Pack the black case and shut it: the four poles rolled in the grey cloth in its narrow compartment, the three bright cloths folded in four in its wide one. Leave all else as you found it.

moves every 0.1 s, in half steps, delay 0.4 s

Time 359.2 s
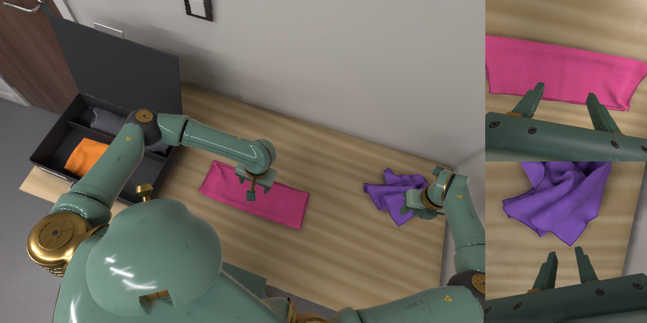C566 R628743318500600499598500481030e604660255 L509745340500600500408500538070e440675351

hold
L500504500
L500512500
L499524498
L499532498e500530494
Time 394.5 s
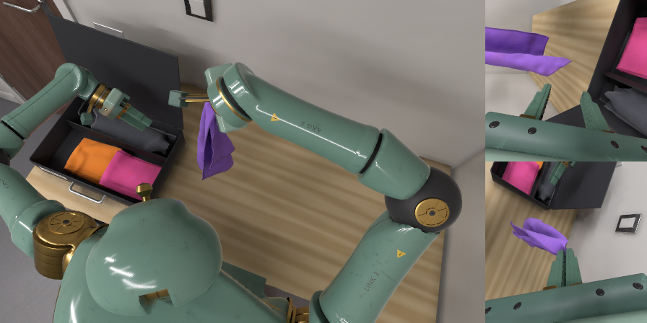C566 R485644349479583552475444579003e559608284 L430709372576557470447582521050e354672325

hold
hold
hold
hold
hold
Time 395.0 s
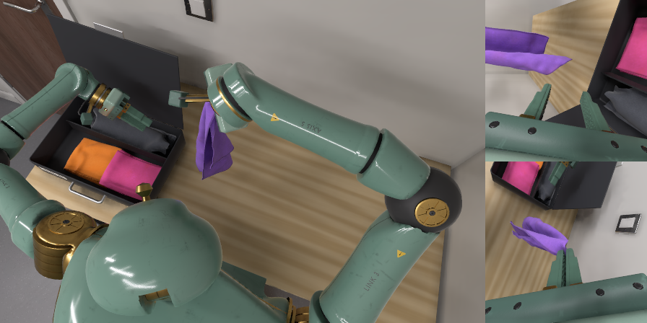C566 R485644349479583552475444579003e559608284 L430709372576557470447582521050e354672325

hold
L503500497504500499500
R503498501500502500500 L509500495508502499500
R505498503 L516500492514502497500
R506500504500502500500 L521502489521504495500
R509500508500504500500 L525504485524504496500
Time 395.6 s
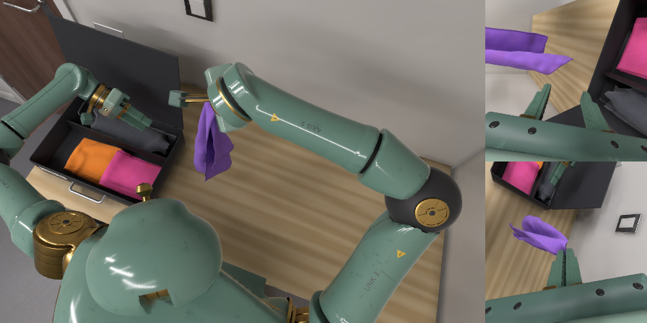C566 R485644349479583552475444579003e559608284 L430709372576557470447582521050e354672325

R511498509502506499500 L527504485524504496500
R514498510502508499500 L525502487526504496500
R516498511500508500500 L525502487526504496500
R517498513500508500500 L527502485526506496500
R518500515500508500500 L527502487526506496500
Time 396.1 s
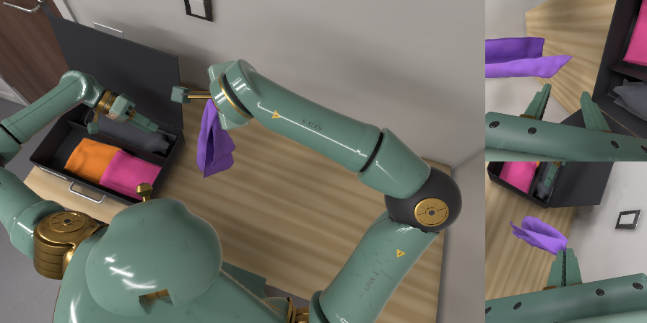C566 R486644351480583553477444580003e559608285 L436710370577560478450578537050e352672323

R518500515500508500500 L527502487524504496500
R517498513500510500500 L527502485524504496500
R517498513502510499500 L527502485525504494500
R517498513502508499500 L527502485525504494500
R518498515500508500500 L527502487524504496500
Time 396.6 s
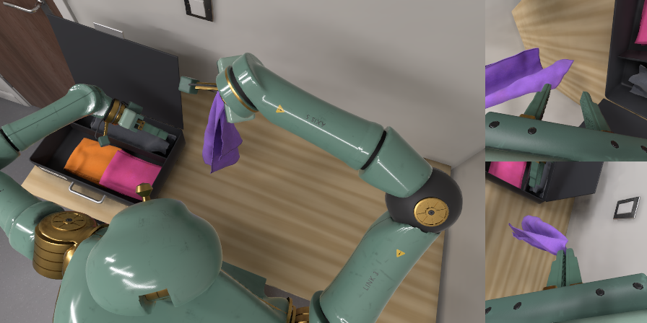C566 R491644355485583554484444581003e560608285 L444711366579561490455567559050e350670320

R518498515500510500500 L525502487524504496500
R518498515500510500500 L525502487526504496500
R517498513500508500500 L527502485526504496500
R517500513500508500500 L527502485524506496500
R518500515500510500500 L527502487524506496500
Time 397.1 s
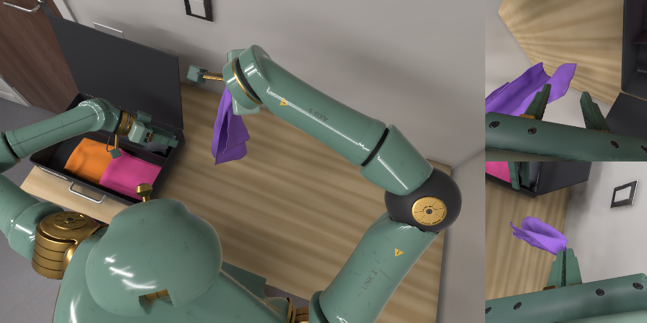C566 R496644359490582556492444582003e559608285 L451712362581559501461553576050e349670319

R518498515500510500500 L527502487526504496500
R517498513502508499500 L527500485526504496500
R517498513502508499500 L527500485524504496500
R517498513500510500500 L527502485524504496500
R515498512500508500500 L527500485526504496500
